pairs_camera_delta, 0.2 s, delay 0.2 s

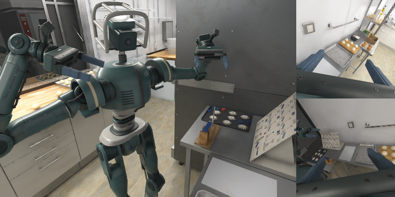R -165 -88 519, 95 32 8, -9 49 -87, 110. L 276 -140 734, -5 75 -66, -100 -1 7, 110. Base. Camera 677, -5 -91 -41

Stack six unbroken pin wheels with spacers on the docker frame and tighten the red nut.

R: position x=+0 y=+0 z=+0 | L: position x=+46 y=+30 z=+28 rotation rx=+0.4 ry=-4.4 rz=-0.2 | base forward=+0 left=+0 turn_left=+0.0
